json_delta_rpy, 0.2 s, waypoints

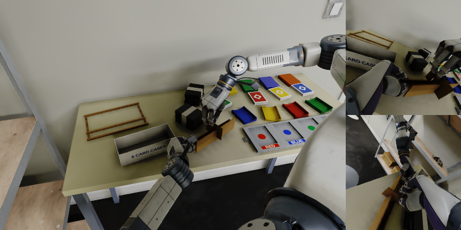R 485 -149 96, 1 7 -100, 2 100 7, 0, tips 15 40 123, 24 53 125, 6 52 125, -10 42 56, -22 42 51. L 492 -47 42, 5 -84 -53, -100 -5 -2, 0, tips 15 -40 123, 24 -53 126, 6 -53 125, -10 -43 56, -22 -42 51. Base. Camera 69 378 671, 60 -49 -63, -65 -76 -3

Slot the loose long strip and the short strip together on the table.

{"right": {"position": {"x": -0.2, "y": -0.1, "z": -8.0}, "rotation": {"roll": -0.2, "pitch": 0.7, "yaw": 0.5}, "thumb": {"thumb_x": 2.8, "thumb_y": 22.2, "thumb_z": -9.9}, "index": {"index_x": -2.9, "index_y": -10.8, "index_z": -4.8}, "middle": {"middle_x": -1.1, "middle_y": -11.0, "middle_z": -6.0}, "ring": {"ring_x": -0.2, "ring_y": 0.2, "ring_z": -0.2}, "little": {"little_x": 0.8, "little_y": -0.8, "little_z": 0.8}}, "left": {"position": {"x": 0.2, "y": 0.1, "z": -0.7}, "thumb": {"thumb_x": 1.6, "thumb_y": -15.7, "thumb_z": -6.5}, "index": {"index_x": -2.0, "index_y": 8.4, "index_z": -3.4}, "middle": {"middle_x": -0.3, "middle_y": 6.4, "middle_z": -3.1}, "ring": {"ring_x": -0.3, "ring_y": 0.7, "ring_z": 0.2}, "little": {"little_x": 0.5, "little_y": 0.0, "little_z": 0.4}}}
